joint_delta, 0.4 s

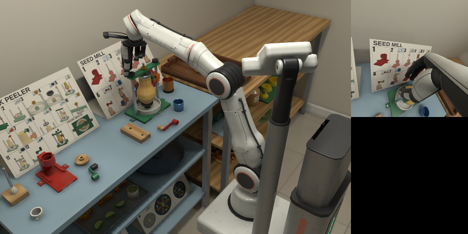R joints 1 17 64 -42 78 24, 741 -49 245, 9 10 -99, 75 -66 0, 42, tips 30 32 178, 33 95 178, 9 96 178, -14 57 94, -30 55 84. Torso joints 334. Base. Camera -324 853 985, 53 -60 -59, -77 -64 -4

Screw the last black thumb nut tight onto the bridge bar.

R521487518514482482486t484516496m500500500r500500500l500500499
